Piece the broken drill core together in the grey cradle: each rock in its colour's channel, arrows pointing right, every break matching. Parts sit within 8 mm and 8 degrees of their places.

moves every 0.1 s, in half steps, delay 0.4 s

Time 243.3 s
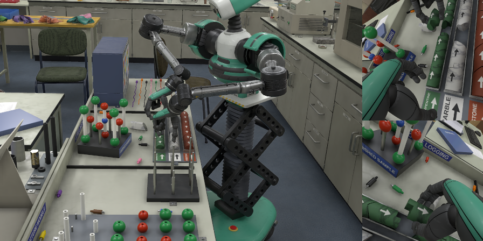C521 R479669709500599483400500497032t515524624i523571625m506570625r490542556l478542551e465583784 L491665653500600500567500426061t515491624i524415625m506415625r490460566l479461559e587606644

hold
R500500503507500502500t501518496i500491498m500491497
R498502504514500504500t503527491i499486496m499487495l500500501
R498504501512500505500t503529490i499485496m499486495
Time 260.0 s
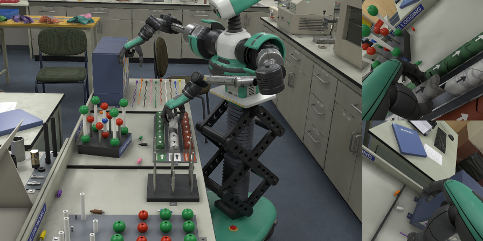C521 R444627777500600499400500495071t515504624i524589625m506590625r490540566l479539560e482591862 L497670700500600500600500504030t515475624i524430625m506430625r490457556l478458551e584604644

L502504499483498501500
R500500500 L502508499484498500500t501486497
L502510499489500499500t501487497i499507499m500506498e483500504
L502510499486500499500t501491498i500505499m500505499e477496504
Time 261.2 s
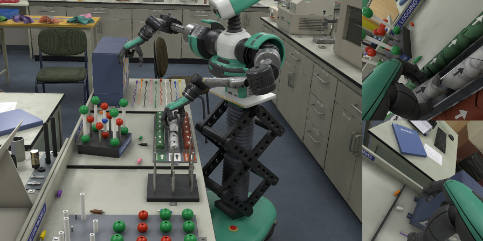C521 R444627777500600500400500495071t515504624i524589625m506590625r490540566l479539560e481591862 L497674699500598481600501505032t515477624i524430625m507430625r490457557l478459552e576605646

L500510494524500501500r499500499l500500499
L502512493521500500500t501487497
L500512494514500501500t501489498i499506499m500506499
L499510496t501491498i499505499m500505499r500499499
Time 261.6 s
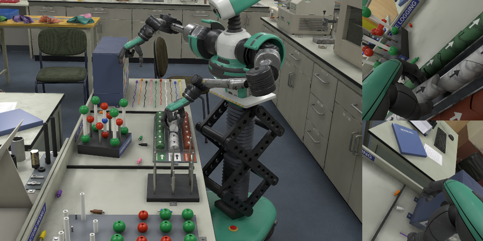C521 R444627777500600500400500495071t515504624i524589625m506590625r490540566l479539560e482591862 L497675701500599484600501505031t515476624i524430625m506430625r490458557l479459552e576606646

L499510498t501492498m500504499
Lt500493499i499504499
L502504499t500494499i500503499m500503499r500500501l501500501
hold
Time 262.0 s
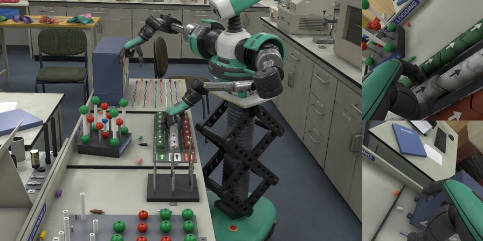C521 R444627776500600500400500495071t515504624i524589625m506590625r490540566l479539560e482591862 L497678701499600498600501505031t515476624i524430625m506430625r490457556l478458551e583608645

Lt501492498r500501501
Lt501491498i499504499m499504499
Lt501490498i499505499
Lt500492498i499504499m500504499
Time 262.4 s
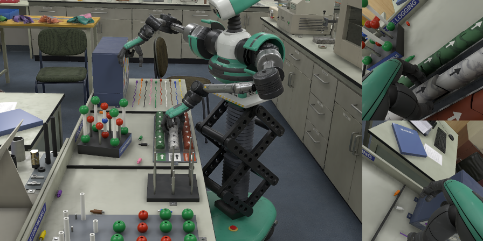C521 R444627777500600500400500495071t515504624i524589625m506590625r490540566l479539560e482591862 L497679700499600500600501505031t515477624i523430625m507430625r490457556l478458551e583608645

Lt500498500i500501500m500501500
Lt500501500i501499500m501499500
Lt500502500i501498500m500498500
Lt500502500i500498500m500497500
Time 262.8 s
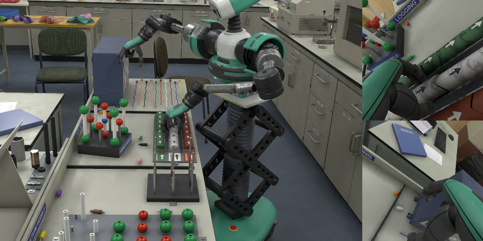C521 R444627777500600500400500495071t515504624i524589625m506590625r490540566l479539560e482591862 L497679700499600500600501505031t515476624i524430625m506430625r490458557l479458552e583608645

Lt500502500i500497500m500496501
Lt500503500i500497500m500495501
hold
Lm500496500r500500501l500500501
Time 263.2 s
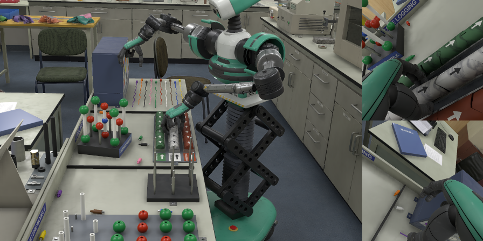C521 R444627777500600500400500495071t515504624i524589625m506590625r490540566l479539560e481591862 L497680700499600500600501505035t515479625i524429625m507430625r490458557l479458552e583608645

hold
hold
hold
L498488501
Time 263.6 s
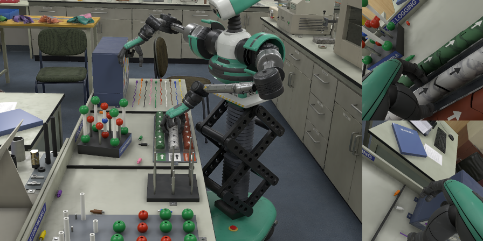C521 R444627777500600500400500495071t515504624i524589625m506590625r490540566l479539560e482591862 L497680700499600500600501505040t515481624i524426625m507426625r490458557l479458552e583608645

L498474501t500503500i500497500m500495500r500501501l500501501
L500458500t500508500i500492500m500491500r500500502
L502448496t500513500i500487500m500488500r500500502l501502503e510470497
L505446478t500517500i499483500m500485500r500500502l501502503
L507448452t500518500i499483500m500484500r500503504l500500502
L510448423502500499500r500502504l500500502
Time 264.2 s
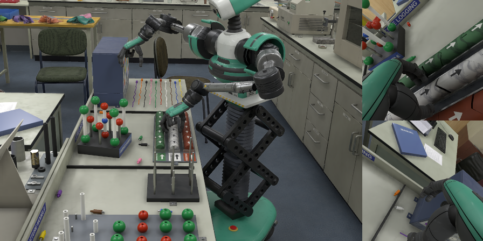C521 R444627777500600500400500495071t515504624i524589625m506590625r490540566l479539560e482591862 L497677700499600500600501505043t515482624i524425625m507423625r490458558l478459553e583608644

L512444400i500494500
L514446393r500500502l501501503
L512448400r500500502l500500502
L509458421
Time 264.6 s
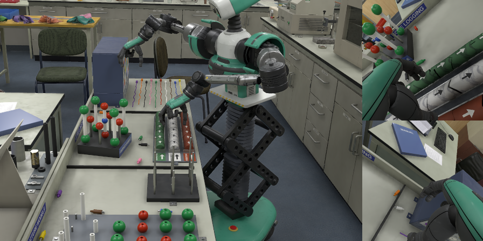C521 R444627777500600499400500495071t515504624i524589625m506590625r490540566l479539560e482591862 L498667696499600499600501505079t515500625i524406626m507406625r490459561l479461556e588602644

L507466444499502498500l500500501
L504482471
hold
L500500500500500500500
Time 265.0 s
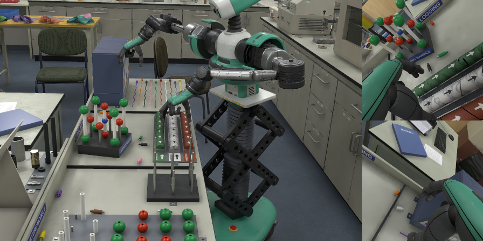C521 R444627776500600500400500495071t515504624i524589625m506590625r490540566l479539560e482591862 L500656675499600500600501505091t515506624i524400626m507400625r490460565l479461559e604599644

hold
hold
hold
hold
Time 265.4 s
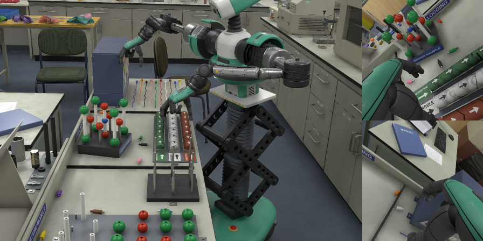C521 R444627777500600500400500495071t515504624i524589625m506590625r490540566l479539560e482591862 L501652668500600500600500504091t515506624i524400626m507400625r490460566l478461559e607598645

hold
hold
hold
hold
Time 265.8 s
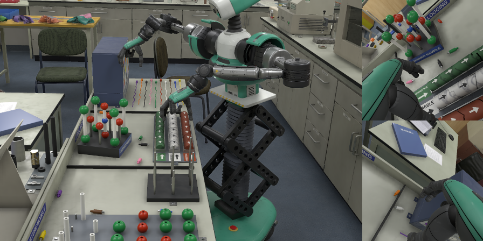C521 R444627777500600500400500495071t515504624i524589625m506590625r490540566l479539560e482591862 L501652668500600500600500504091t515506624i524400626m507400625r490460566l478461560e607598645

hold
hold
hold
hold
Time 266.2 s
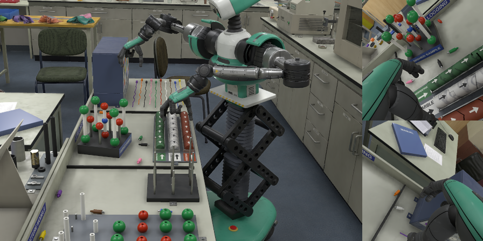C521 R444627777500600500400500495071t515504624i524589625m506590625r490540566l479539560e482591862 L501652668500600500600500504091t515506624i524400626m507400625r490460566l478461560e607598645

done
